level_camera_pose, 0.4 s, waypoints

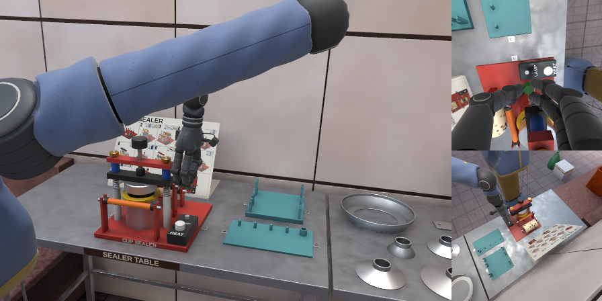R -99 479 1113, -7 100 0, -39 -3 -92, 10, tips 0 -17 176, 15 16 178, -15 15 178. Base. Camera 659, 1 32 95, 100 -4 0
R475620528493600500461497408010t500500500i500500500m500500500 B500500500

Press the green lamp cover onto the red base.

R475639528493600500461498408000t500509497i500494498m500493498
